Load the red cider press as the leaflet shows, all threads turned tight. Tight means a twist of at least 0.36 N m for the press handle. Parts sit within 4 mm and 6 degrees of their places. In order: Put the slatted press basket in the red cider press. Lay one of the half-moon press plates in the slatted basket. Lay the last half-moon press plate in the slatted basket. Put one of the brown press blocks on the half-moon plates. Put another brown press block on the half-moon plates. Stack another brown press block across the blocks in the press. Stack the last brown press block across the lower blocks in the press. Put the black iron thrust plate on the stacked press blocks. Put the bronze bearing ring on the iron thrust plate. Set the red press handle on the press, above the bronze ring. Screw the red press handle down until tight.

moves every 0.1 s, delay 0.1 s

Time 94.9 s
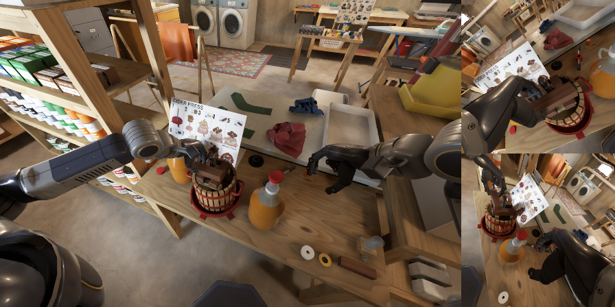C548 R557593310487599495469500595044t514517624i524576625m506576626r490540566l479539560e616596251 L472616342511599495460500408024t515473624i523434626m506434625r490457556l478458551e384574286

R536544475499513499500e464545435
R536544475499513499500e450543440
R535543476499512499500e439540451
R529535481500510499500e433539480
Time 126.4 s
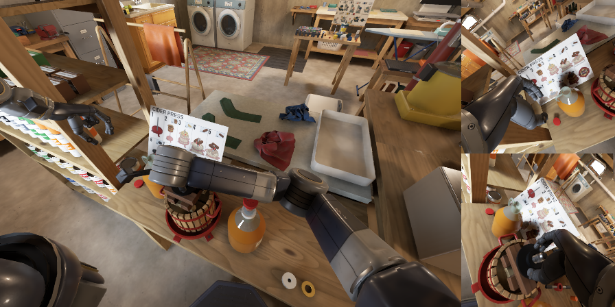C548 R462615327500600500478500598050t515514624i524579625m506579625r490542559l478541554e542592303 L396593355514599497458503409037t515479624i524427626m506427625r490460566l479461560e375569261

R501481498l500500503
R503469497500499500500t500495500i500506500m500506500r500500502l500500502
R510463494500496500500r500500502
R520467487500489500500r500500502e516488507
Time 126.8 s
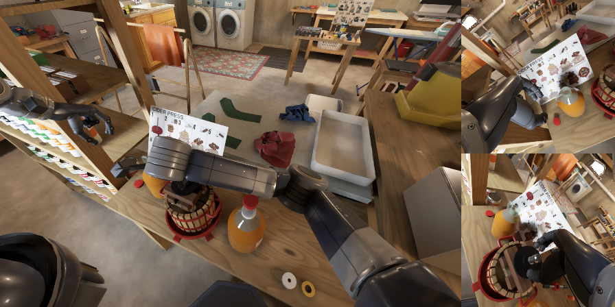C548 R463606326500600500477500597055t515512624i524582625m507582625r490541563l478540557e541587304 L396593355514599497458503409037t515479624i524427626m506427625r490460566l479461560e375569261

R537480477500480500500m500501500r500500502l501500501e538502503
R550492469500474500500r500500502e553516496
R554497467500472500500e557522489
R554498467500471500500l500499501e555523482
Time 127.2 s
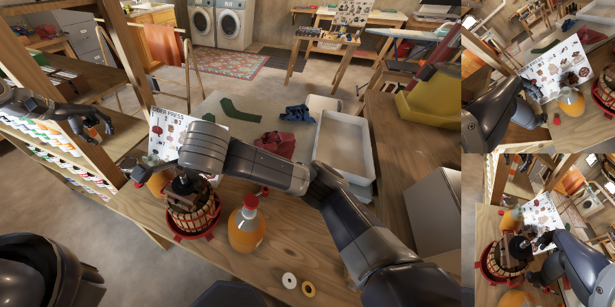C548 R477598318500600500453499588060t515509624i524585625m507585625r490541565l479540559e555589305 L396593355514599497458503409037t515479624i524427626m506427625r490460566l479461560e375569261

R553498466500471500500e555518477
R552499466499470499500e559510474
R552503467499470499500e554515465
R551508468499471500500e545524455
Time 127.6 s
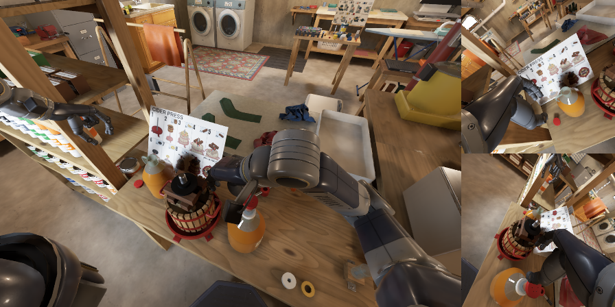C548 R502598302500600501416500555061t515509624i524585625m507585625r490540566l478539560e586599291 L396593355514599497458503409037t515479624i524427626m506427625r490460566l479461560e375569261

R549514469499471500500e543522447
R548521470499470500500e541519439
R547527470499470500500e534516434
R545530471499471500500e532507433
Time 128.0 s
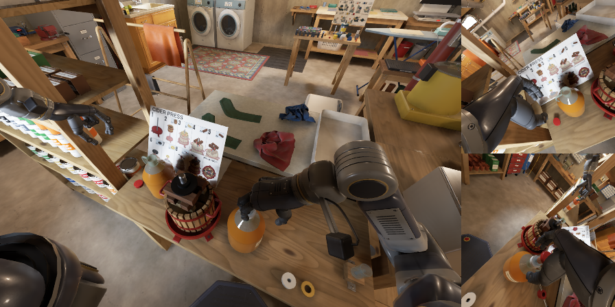C548 R521604291500600501402500519061t515509624i524585625m507585625r490540566l478539560e599606272 L396593355514599497458503409037t515479624i524427626m506427625r490460566l479461560e375569261

R544532472499471500500e532492434
R545533472499471500500e532478438
R545533472499471500500e528471445
R545534472499471500500e523465455
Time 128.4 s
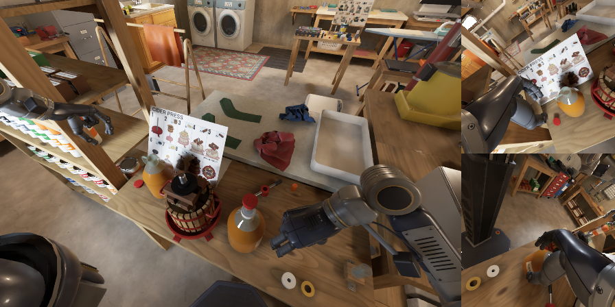C548 R540618278499600501403500475061t515509624i524585625m507585625r490540566l478539560e613604243 L396593355514599497458503409037t515479624i524427626m506427625r490460566l479461560e375569261

R544535473500472499500e519461464
R538537476500475500500e516461475
R527539483500482500500e508477486
R517540490500489500500e500497492
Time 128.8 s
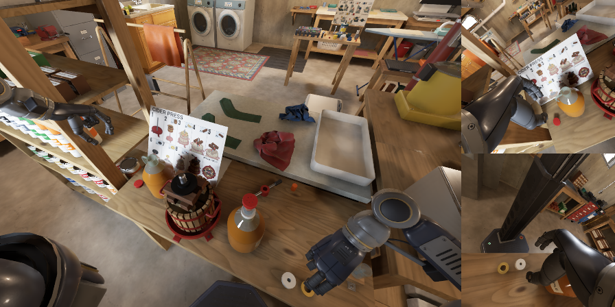C548 R560635266499600500423499436061t515509624i524585625m507585625r490540566l478539560e622587224 L396593355514599497458503409037t515479624i524427626m506427625r490460566l479461560e375569262

R508541495e495509497
R502542498
R500543499
R500540499
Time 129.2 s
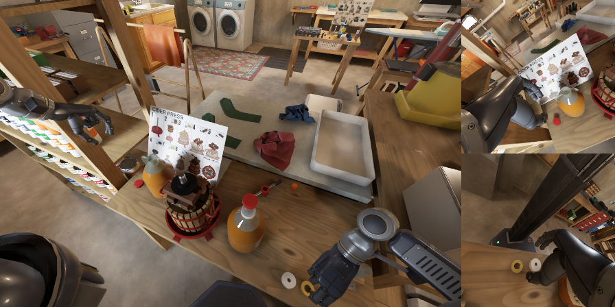C548 R563652264499600499427499431061t515509624i524585625m507585625r490540566l478539560e620590223 L396593355514599497458503409037t515479624i524427626m506427625r490460566l479461560e375569262

R500533499
R500522499501499499500
R501510500
R501502500500500500500
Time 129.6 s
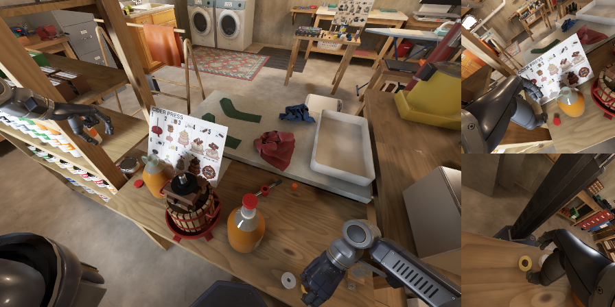C548 R563667264500600500428500431061t515509624i524585625m507585625r490540566l478539560e617596224 L396593355514599497458503409037t515479624i524427626m506427625r490460566l479461560e375569261

hold
hold
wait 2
R500500500
hold
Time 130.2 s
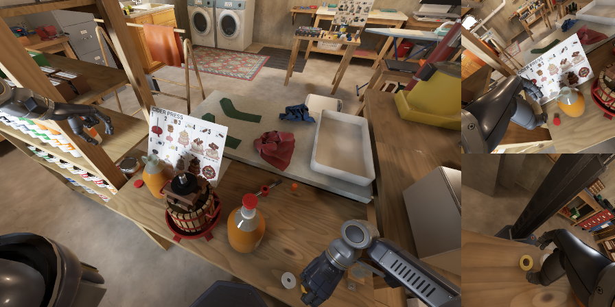C548 R563667265500600500428500431061t515509624i524585625m507585625r490540566l478539560e617596224 L396593355514599497458503409037t515479624i524427626m506427625r490460566l479461560e375569261

hold
R500509499t500502500i499497500m500498500
R500518499t500504500i499498500
R501521499t500502500i500498500m500498500
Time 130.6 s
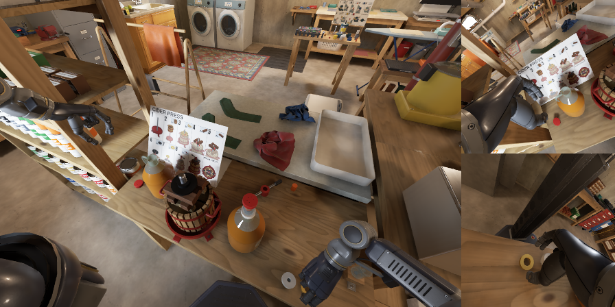C548 R563670265500600500428500431059t515510624i524583625m507584625r490540566l478539560e617597224 L396593355514599497458503409037t515479624i524427626m506427625r490460566l479461560e375569262

R501520499t500504500i500498500m500498500
R500518499t499499500i500499500m500499500
R500515499
R500508499
